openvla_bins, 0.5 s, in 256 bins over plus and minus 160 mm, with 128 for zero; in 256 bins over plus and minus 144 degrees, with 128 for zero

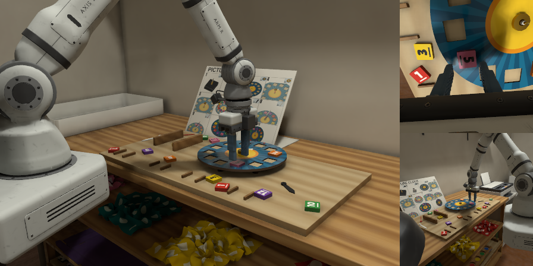R 107 57 981, 4 96 27, 71 -22 67, 42. Base. Camera 1201, -3 -96 -27

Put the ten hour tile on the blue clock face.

184 140 44 129 155 136 97 128 128 128
